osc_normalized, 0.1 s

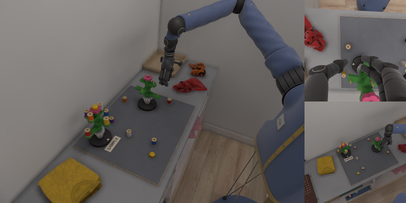R 666 -463 216, 0 1 -100, 28 96 1, 35, tips 0 -31 177, 15 26 178, -15 27 178. Base. Camera 595 651 987, 10 -75 -65, -98 -17 4

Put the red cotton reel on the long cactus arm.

[-0.021, -0.014, -0.052, 0.001, 0.000, 0.021, 0.57, 0.000, 0.007, -0.001, 0.000, 0.000, 0.000, 0.000, 0.000, 0.000, 0.000, 0.000, 0.000]
